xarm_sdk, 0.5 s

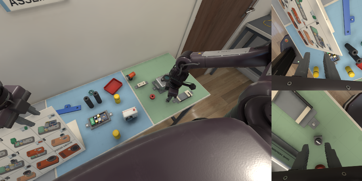R 371 -386 60, 0 0 -100, -76 65 0, 33. L 402 226 313, 0 0 -100, 89 -46 0, 28. Base. Camera 118 -31 717, 49 -23 -84, -43 -90 0
right.set_servo_cartesian([370.8, -386.0, 59.9, -179.8, -0.1, -130.4])
right.set_gripper_position(254)
left.set_servo_cartesian([402.3, 225.5, 313.3, -180.0, 0.1, 62.6])
left.set_gripper_position(215)
base.move(0.0, 0.0, 0.0)

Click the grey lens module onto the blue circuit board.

right.set_servo_cartesian([369.4, -382.6, 30.2, -179.9, -0.1, -129.9])
left.set_servo_cartesian([402.3, 225.4, 313.3, -180.0, 0.2, 62.6])
base.move(0.0, -0.2, 0.0)
